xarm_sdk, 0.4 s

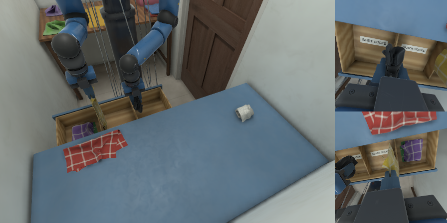R 287 -244 929, 0 0 -100, 0 -100 0, 3. L 289 -62 812, 0 0 -100, 0 -100 0, 27. Base. Camera 848 -154 1444, -55 26 -79, 41 91 2
right.set_servo_cartesian([286.7, -243.6, 928.9, -179.9, 0.0, 0.0])
right.set_gripper_position(23)
left.set_servo_cartesian([289.0, -62.4, 811.6, -179.8, 0.0, -0.1])
left.set_gripper_position(242)
base.move(0.0, 0.0, 0.0)

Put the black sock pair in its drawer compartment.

right.set_servo_cartesian([286.9, -243.6, 928.8, -179.9, 0.0, -0.1])
right.set_gripper_position(0)
left.set_servo_cartesian([289.1, -62.3, 811.6, -179.8, 0.0, -0.1])
left.set_gripper_position(239)
base.move(-2.7, -16.9, 0.0)
